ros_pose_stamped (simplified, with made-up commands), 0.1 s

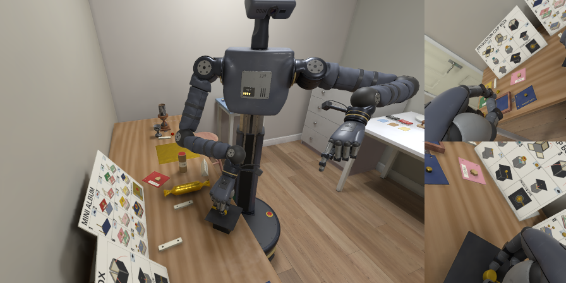R 468 -74 82, 0 0 -100, 93 -37 0, 5, tips 15 32 124, 16 60 125, 7 45 63, -10 43 56, -22 42 51. L 454 259 333, 24 4 -97, -75 64 -16, 0, tips 33 -78 95, 29 -110 121, 5 -40 64, -9 -38 59, -21 -38 54. Base. Camera 1036 -13 711, -85 -17 -49, -19 98 0
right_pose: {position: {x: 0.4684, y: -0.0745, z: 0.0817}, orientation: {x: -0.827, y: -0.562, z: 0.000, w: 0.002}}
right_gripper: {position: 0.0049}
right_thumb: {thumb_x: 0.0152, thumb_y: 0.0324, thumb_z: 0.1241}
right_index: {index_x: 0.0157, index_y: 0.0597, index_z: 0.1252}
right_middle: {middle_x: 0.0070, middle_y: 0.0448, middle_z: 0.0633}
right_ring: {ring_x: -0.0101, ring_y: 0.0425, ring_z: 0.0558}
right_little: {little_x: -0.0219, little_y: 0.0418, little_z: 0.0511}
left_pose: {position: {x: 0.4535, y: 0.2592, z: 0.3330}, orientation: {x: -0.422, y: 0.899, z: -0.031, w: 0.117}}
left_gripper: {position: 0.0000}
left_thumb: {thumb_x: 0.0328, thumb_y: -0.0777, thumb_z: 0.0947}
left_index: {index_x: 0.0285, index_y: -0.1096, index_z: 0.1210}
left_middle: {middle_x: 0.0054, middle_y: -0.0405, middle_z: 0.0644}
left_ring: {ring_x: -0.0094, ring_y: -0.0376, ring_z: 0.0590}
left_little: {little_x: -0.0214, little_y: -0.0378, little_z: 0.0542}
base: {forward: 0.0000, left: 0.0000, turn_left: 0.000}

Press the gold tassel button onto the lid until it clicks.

right_pose: {position: {x: 0.4685, y: -0.0744, z: 0.0818}, orientation: {x: -0.827, y: -0.562, z: 0.000, w: 0.002}}
right_gripper: {position: 0.0069}
right_thumb: {thumb_x: 0.0152, thumb_y: 0.0304, thumb_z: 0.1241}
right_index: {index_x: 0.0157, index_y: 0.0617, index_z: 0.1252}
right_middle: {middle_x: 0.0069, middle_y: 0.0446, middle_z: 0.0637}
right_ring: {ring_x: -0.0101, ring_y: 0.0414, ring_z: 0.0558}
right_little: {little_x: -0.0213, little_y: 0.0412, little_z: 0.0519}
left_pose: {position: {x: 0.4535, y: 0.2593, z: 0.3329}, orientation: {x: -0.422, y: 0.899, z: -0.031, w: 0.117}}
left_index: {index_x: 0.0284, index_y: -0.1102, index_z: 0.1209}
left_middle: {middle_x: 0.0054, middle_y: -0.0404, middle_z: 0.0644}
left_ring: {ring_x: -0.0094, ring_y: -0.0375, ring_z: 0.0589}
left_little: {little_x: -0.0220, little_y: -0.0380, little_z: 0.0540}
